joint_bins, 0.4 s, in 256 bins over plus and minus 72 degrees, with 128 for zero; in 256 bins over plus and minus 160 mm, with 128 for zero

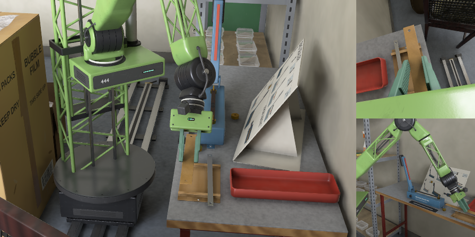R joints 8 42 107 -100 20 -54, 947 -202 68, 49 -41 -77, -64 -77 1, 29. Torso joints 560. Base. Camera 1802 -841 757, -72 51 -46, 57 82 2

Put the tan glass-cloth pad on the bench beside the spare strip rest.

129 134 127 114 129 142 48 128 128 128 128
